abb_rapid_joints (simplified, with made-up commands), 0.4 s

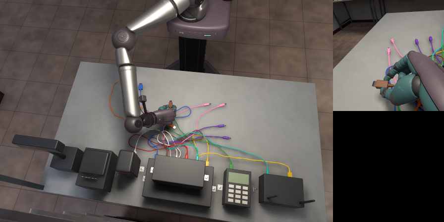R joints 46 98 69 61 -37 99 -67, 459 -42 860, -70 3 -71, -1 100 5, 5, tips 14 32 125, 16 59 126, 6 45 63, -10 41 57, -22 41 51. Torso joints 755. Base. Camera 942 98 1950, -38 -13 -91, -17 98 -7
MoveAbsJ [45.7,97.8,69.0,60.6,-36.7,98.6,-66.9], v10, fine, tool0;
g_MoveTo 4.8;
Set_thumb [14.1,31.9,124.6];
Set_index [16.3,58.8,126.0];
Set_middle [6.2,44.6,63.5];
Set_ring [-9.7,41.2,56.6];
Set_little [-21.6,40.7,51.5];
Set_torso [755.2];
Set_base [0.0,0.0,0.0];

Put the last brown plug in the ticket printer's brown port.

MoveAbsJ [47.1,97.8,69.1,61.0,-36.0,97.4,-65.6], v20, fine, tool0;
g_MoveTo 0.0;
Set_thumb [15.0,48.9,119.2];
Set_index [18.2,42.3,119.5];
Set_middle [6.2,45.5,62.5];
Set_ring [-9.7,43.2,55.6];
Set_little [-21.6,41.7,50.5];
Set_base [0.0,-0.1,0.0];
